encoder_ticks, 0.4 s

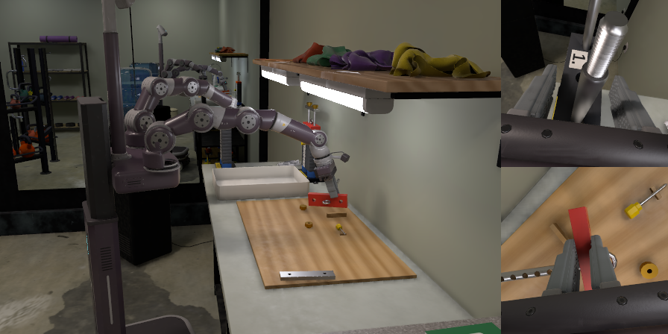R joints 16 65 17 31 -7 48 -146, 675 -386 128, 29 -18 -94, -71 -70 -9, 18. L joints 17 30 48 40 107 -50 103, 588 521 277, 22 83 -51, 96 -26 -2, 65. Torso joints 785. Base. Camera -276 -1707 662, 40 88 -26, 91 -41 0
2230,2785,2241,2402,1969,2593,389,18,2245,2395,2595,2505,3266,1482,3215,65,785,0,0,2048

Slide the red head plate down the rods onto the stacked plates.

2231,2773,2245,2409,1978,2594,385,0,2204,2313,2645,2559,3262,1455,3253,65,785,0,0,2048
